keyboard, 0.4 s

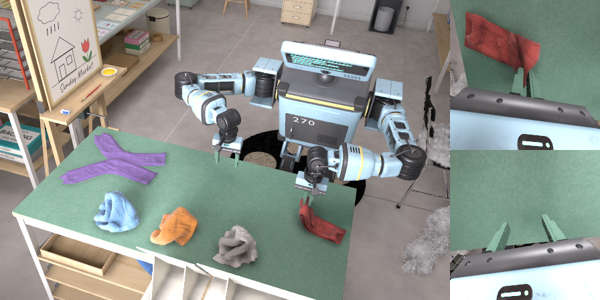R 47 1088 1279, 1 100 1, -97 1 23, 67. L 349 1121 1102, -1 100 0, -94 -1 33, 8. Base. Camera 2019, 2 63 78, 100 -4 0

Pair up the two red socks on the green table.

L> d26 r9 s20 i4 e6 j8 x1
